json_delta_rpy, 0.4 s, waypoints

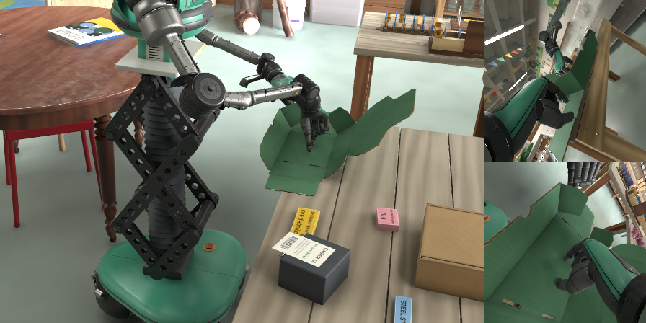R 439 -26 823, 16 -16 -97, 5 99 -16, 26, tips 15 18 124, 15 75 126, 6 43 74, -10 40 66, -21 39 59. L 354 180 834, 59 -33 -74, -25 79 -56, 11, tips 15 -28 125, 15 -65 126, 7 -44 74, -10 -40 66, -22 -39 60. Base. Camera 608 -1784 1710, -18 86 -48, 97 23 3

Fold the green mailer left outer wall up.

{"right": {"position": {"x": -1.6, "y": -4.2, "z": -11.6}, "rotation": {"roll": -1.5, "pitch": 1.0, "yaw": -0.2}, "grip": 0.29, "thumb": {"thumb_x": 0.1, "thumb_y": 0.5, "thumb_z": 0.2}, "index": {"index_x": 1.4, "index_y": 3.2, "index_z": 1.0}, "middle": {"middle_x": 0.0, "middle_y": 0.2, "middle_z": -0.5}, "ring": {"ring_x": -0.1, "ring_y": 0.0, "ring_z": -0.3}, "little": {"little_x": -0.3, "little_y": -0.5, "little_z": -0.1}}, "left": {"position": {"x": -20.2, "y": 21.0, "z": -20.0}, "rotation": {"roll": 12.0, "pitch": -10.9, "yaw": 0.7}, "grip": 0.18, "thumb": {"thumb_x": 0.0, "thumb_y": 5.4, "thumb_z": 0.0}, "index": {"index_x": 0.0, "index_y": -5.3, "index_z": 0.0}, "middle": {"middle_x": -0.8, "middle_y": 0.1, "middle_z": -0.3}, "ring": {"ring_x": 0.3, "ring_y": -0.3, "ring_z": 0.5}, "little": {"little_x": 0.5, "little_y": 0.1, "little_z": 0.1}}, "base": {"forward": -0.3, "left": 0.1, "turn_left": 0.0}}
